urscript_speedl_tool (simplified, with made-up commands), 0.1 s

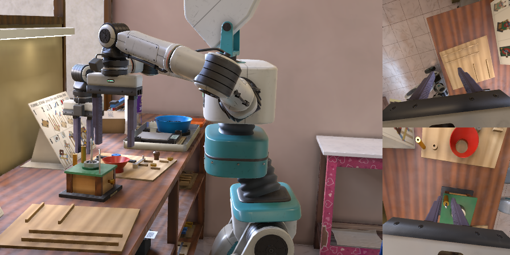R -352 440 1818, 0 100 0, 97 0 -26, 31. L -183 300 1344, 0 100 0, -97 0 25, 75. Base. Camera 573, 1 19 98, 100 -3 0

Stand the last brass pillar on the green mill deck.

right: speedl(in_tool([-0.001, 0.000, -0.134, 0.00, 0.00, 0.00]), a=5)
right: rq_move(194)
left: speedl(in_tool([0.000, 0.000, 0.000, 0.00, 0.00, 0.00]), a=5)
left: rq_move(106)
set_base([0.000, 0.000, 0.00])
